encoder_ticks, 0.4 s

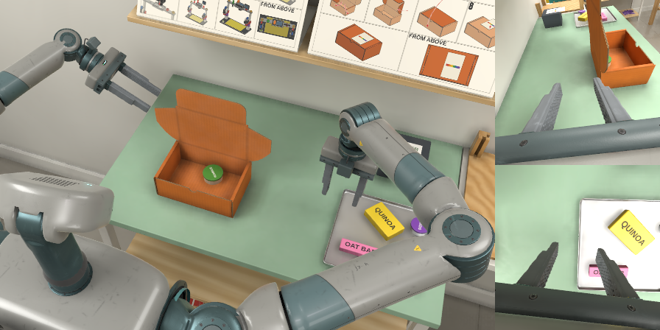R joints 112 56 -112 104 -79 83 -128, 584 -357 101, -1 1 -100, -12 -99 -1, 67. L joints 74 49 -68 75 135 -73 -73, 691 210 142, 0 -88 -47, -100 0 0, 57. Torso joints 609. Base. Camera -221 -387 1157, 60 20 -78, 34 -94 1
3321,2680,775,3230,1154,2997,592,67,2894,2602,1273,2897,3589,1215,1219,57,609,0,0,2048

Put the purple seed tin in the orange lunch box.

3301,2762,758,3065,1128,3014,381,68,2894,2602,1272,2897,3589,1215,1219,57,610,0,0,2048
